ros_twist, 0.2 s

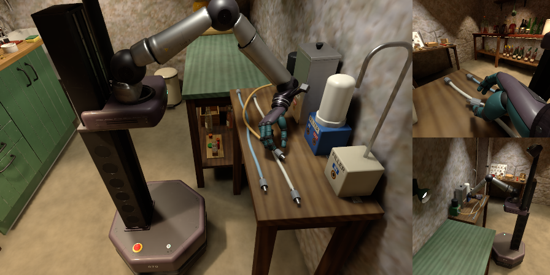R 549 -161 847, 13 -65 -75, -89 -41 20, 35, tips 15 22 124, 24 72 125, 6 72 125, -10 41 66, -21 39 60. Base. Camera 333 -790 1402, -3 78 -62, 100 -2 -7

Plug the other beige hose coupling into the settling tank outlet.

twist: {linear: {x: 0.005, y: -0.014, z: -0.045}, angular: {x: 0.00, y: 0.00, z: 0.00}}
gripper: {position: 0.035}
thumb: {thumb_x: 0.000, thumb_y: 0.000, thumb_z: 0.000}
index: {index_x: 0.000, index_y: 0.000, index_z: 0.000}
middle: {middle_x: 0.000, middle_y: 0.000, middle_z: 0.000}
ring: {ring_x: 0.000, ring_y: 0.000, ring_z: 0.000}
little: {little_x: 0.000, little_y: 0.000, little_z: 0.000}
cmd_vel: {linear: {x: 0.000, y: 0.000}, angular: {z: 0.00}}
